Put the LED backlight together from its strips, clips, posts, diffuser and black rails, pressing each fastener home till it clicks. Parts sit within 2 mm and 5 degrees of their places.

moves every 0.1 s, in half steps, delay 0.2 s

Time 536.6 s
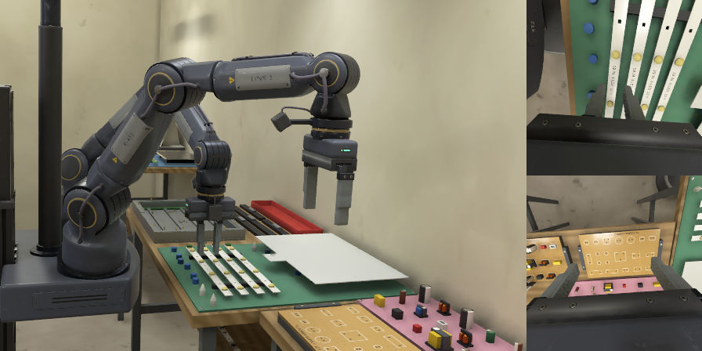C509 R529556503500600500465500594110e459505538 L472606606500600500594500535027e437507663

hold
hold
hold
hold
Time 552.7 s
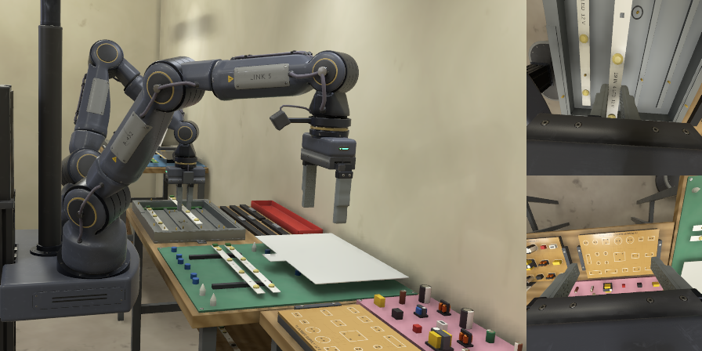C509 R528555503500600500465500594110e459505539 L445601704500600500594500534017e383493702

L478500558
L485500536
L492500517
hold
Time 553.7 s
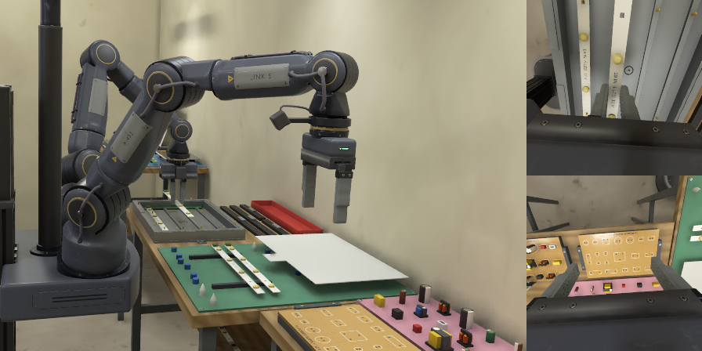C509 R528555503500600500465500594110e459505539 L437601724500600500594500534017e380493703

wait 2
L498506501
L495514505
L493528513
L492538519
L492538519
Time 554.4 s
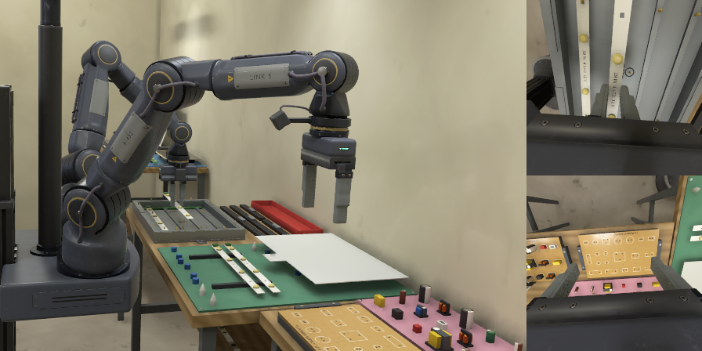C509 R528555503500600500465500594110e459505539 L437604725500600500594500534017e381494704

L492534517
L494528509
L498524501
L498520500
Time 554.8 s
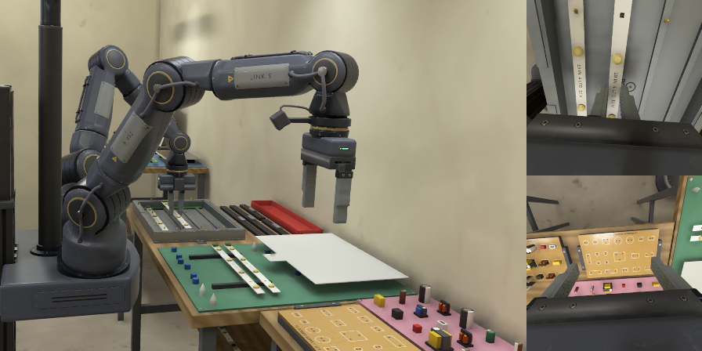C509 R528555503500600500465500594110e459505539 L435612728500600500594500534017e385496708

L498516500
L498510500
hold
hold
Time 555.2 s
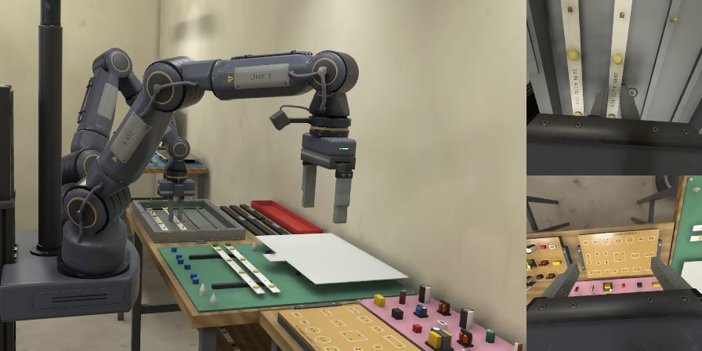C509 R528555503500600500465500594110e458505539 L435616728500600500594500534017e387498711

L498502500500500500510
L498502500500500500508
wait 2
L498488500
L498470500
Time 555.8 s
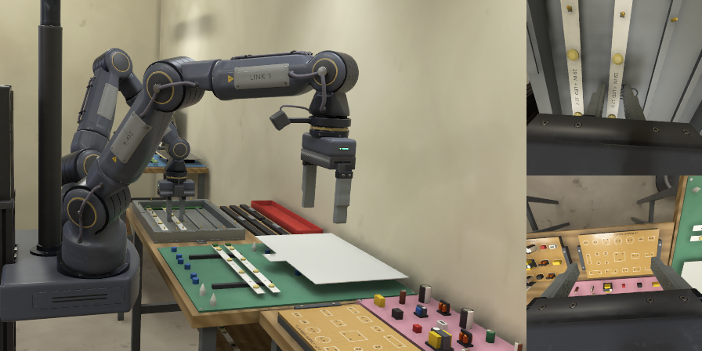C509 R528555503500600500465500594110e459505539 L435616728500600500594500534025e388498711

L501446494
L507424481
L518428457500502500503
L532456427
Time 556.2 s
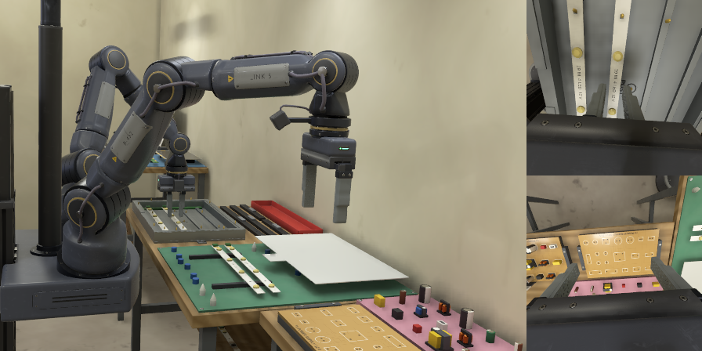C509 R528555503500600500465500594110e458505539 L436610728500600500594500534025e384496708

L540484409
L544496401
L544500400
L545502398e543510510
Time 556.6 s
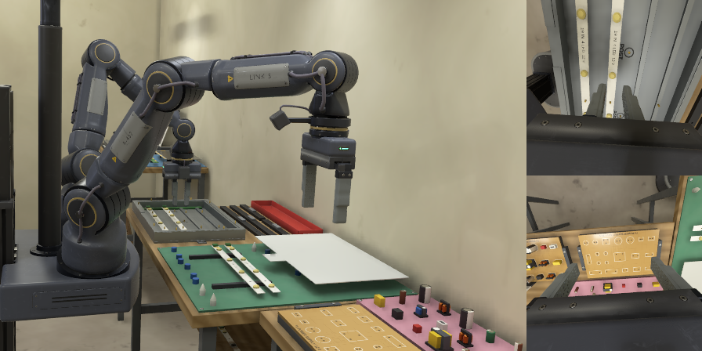C509 R528555503500600500465500594110e459505539 L442600714500600501594500533025e381493702

L545502398e552512508
L544502401
L546502400
L544502401
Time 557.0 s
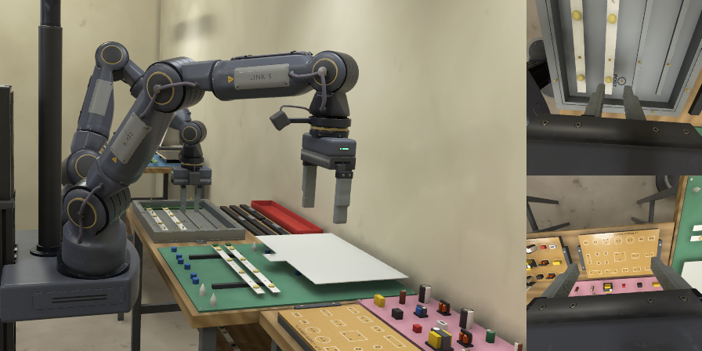C509 R528555503500600500465500594110e459505539 L452600692500600501594500534028e390494704

L544500400
L542502401
L544502401
L544502401
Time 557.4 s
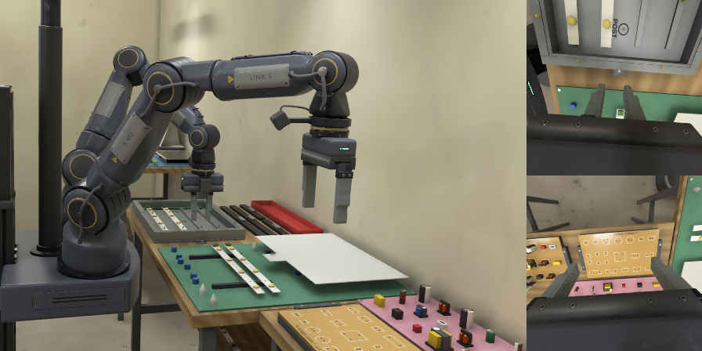C509 R528555503500600500465500594110e459505539 L462601670500600501594500534028e406497700

L544500400
L543500403
L544502401
L544502400
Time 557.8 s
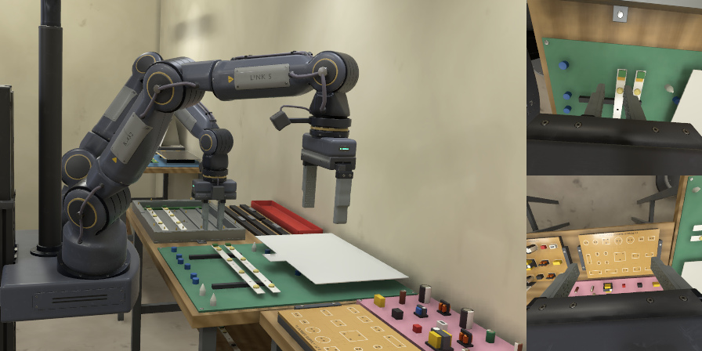C509 R528556503500600500465500594110e458505539 L472601648500600501594500534028e422501691

L544502401
L543502403
L536512418
L527530439
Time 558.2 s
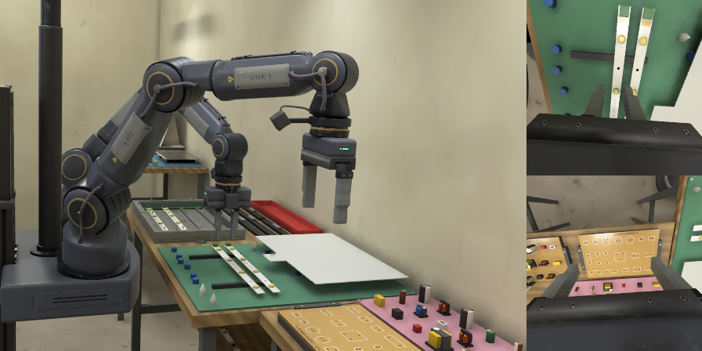C509 R528556503500600500465500594110e458505539 L482602626500600501594500534028e435507677

L515540464
L506536485
L500524498
hold
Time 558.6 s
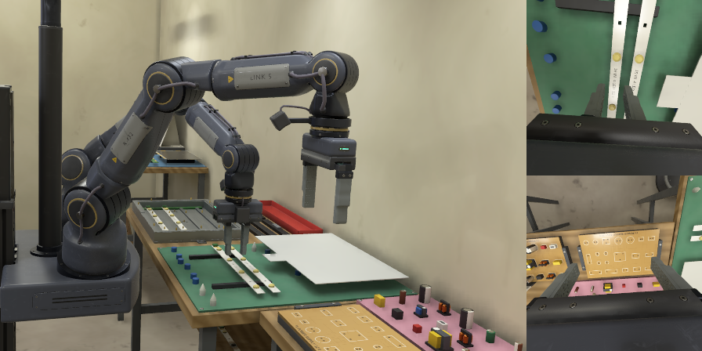C509 R528556503500600500465500594110e458505539 L488607613500600501594500534028e443514665

hold
hold
hold
hold
L496498501
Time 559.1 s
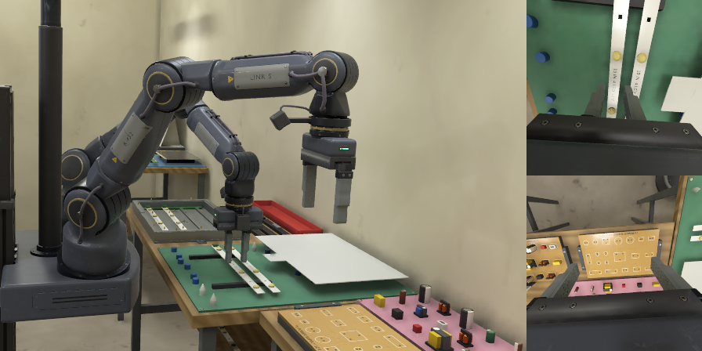C509 R528555503500600500465500594110e458505539 L489611612500600500594500534028e444515665

hold
L498498501
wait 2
L498506501
L498514501
L498520501
